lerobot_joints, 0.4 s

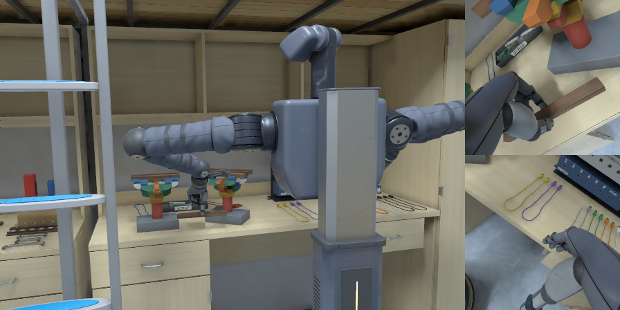R joints 16 101 -36 128 89 -36 23, 383 -326 157, -18 20 -96, 96 26 -12, 96, tips 15 -12 123, 21 106 124, 4 106 125, -13 107 122, -28 104 102. L joints 77 73 -103 118 37 -51 71, 494 328 79, 0 0 -100, -100 -7 0, 5, tips 15 -33 125, 16 -62 126, 7 -44 68, -10 -41 60, -22 -40 55. Torso joints 677. Base. Camera -998 427 478, 98 -15 -11, -15 -99 -2
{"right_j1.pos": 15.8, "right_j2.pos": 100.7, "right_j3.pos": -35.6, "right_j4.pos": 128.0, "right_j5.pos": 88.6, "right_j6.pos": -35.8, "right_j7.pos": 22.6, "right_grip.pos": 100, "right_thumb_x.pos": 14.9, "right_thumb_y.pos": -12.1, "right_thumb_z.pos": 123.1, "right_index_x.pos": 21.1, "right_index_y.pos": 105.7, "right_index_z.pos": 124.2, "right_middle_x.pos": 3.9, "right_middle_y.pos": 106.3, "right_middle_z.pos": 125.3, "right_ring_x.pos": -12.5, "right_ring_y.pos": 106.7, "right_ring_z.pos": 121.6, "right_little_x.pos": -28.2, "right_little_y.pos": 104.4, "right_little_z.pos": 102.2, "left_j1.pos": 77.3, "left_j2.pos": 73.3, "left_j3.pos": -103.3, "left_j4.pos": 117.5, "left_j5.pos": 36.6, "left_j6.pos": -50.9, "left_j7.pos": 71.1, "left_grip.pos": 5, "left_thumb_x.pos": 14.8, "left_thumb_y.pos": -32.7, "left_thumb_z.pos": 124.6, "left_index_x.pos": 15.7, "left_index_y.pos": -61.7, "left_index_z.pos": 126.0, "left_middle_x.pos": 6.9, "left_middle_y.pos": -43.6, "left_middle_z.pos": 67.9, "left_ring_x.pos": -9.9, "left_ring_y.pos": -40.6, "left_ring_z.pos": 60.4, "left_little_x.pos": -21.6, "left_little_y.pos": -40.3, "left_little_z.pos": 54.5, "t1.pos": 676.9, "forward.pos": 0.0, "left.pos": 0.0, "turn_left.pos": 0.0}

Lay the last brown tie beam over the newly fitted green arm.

{"right_j1.pos": 15.8, "right_j2.pos": 100.7, "right_j3.pos": -35.6, "right_j4.pos": 128.0, "right_j5.pos": 88.6, "right_j6.pos": -35.8, "right_j7.pos": 22.7, "right_grip.pos": 100, "right_thumb_x.pos": 14.9, "right_thumb_y.pos": -12.0, "right_thumb_z.pos": 123.1, "right_index_x.pos": 21.1, "right_index_y.pos": 105.6, "right_index_z.pos": 124.3, "right_middle_x.pos": 3.9, "right_middle_y.pos": 106.3, "right_middle_z.pos": 125.3, "right_ring_x.pos": -12.6, "right_ring_y.pos": 106.7, "right_ring_z.pos": 121.6, "right_little_x.pos": -28.2, "right_little_y.pos": 104.3, "right_little_z.pos": 102.2, "left_j1.pos": 90.3, "left_j2.pos": 77.4, "left_j3.pos": -98.7, "left_j4.pos": 123.2, "left_j5.pos": 53.7, "left_j6.pos": -61.1, "left_j7.pos": 60.2, "left_grip.pos": 0, "left_thumb_x.pos": 15.2, "left_thumb_y.pos": -39.1, "left_thumb_z.pos": 122.7, "left_index_x.pos": 16.4, "left_index_y.pos": -55.2, "left_index_z.pos": 124.0, "left_middle_x.pos": 6.8, "left_middle_y.pos": -43.5, "left_middle_z.pos": 67.7, "left_ring_x.pos": -10.0, "left_ring_y.pos": -41.2, "left_ring_z.pos": 60.0, "left_little_x.pos": -21.2, "left_little_y.pos": -40.4, "left_little_z.pos": 54.9, "t1.pos": 677.0, "forward.pos": 0.0, "left.pos": 0.0, "turn_left.pos": 0.0}
